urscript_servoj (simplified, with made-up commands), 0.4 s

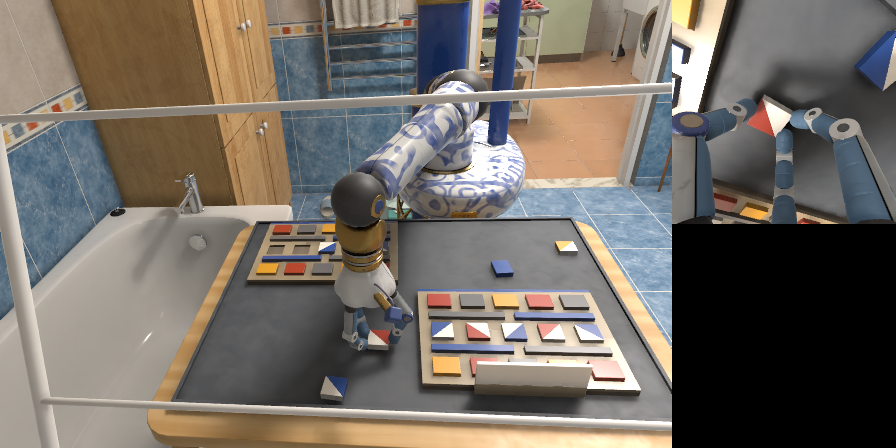R joints -5 69 -53 51 51 78 55, 664 -161 31, 0 1 -100, 0 -100 -1, 29, tips 0 -39 146, 13 8 146, -12 7 146. Torso joints 471. Base. Camera 1231 -101 593, -84 -14 -52, -12 99 -8
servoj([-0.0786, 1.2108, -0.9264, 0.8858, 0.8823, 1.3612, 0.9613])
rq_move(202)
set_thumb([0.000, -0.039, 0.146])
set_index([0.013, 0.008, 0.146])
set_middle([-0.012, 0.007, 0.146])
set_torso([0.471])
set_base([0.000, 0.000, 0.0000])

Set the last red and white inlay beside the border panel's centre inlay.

servoj([-0.1029, 1.0815, -0.9070, 1.0771, 0.8039, 1.3151, 0.4561])
rq_move(229)
set_thumb([0.000, -0.035, 0.145])
set_index([0.011, 0.004, 0.144])
set_middle([-0.011, 0.005, 0.145])
set_torso([0.470])
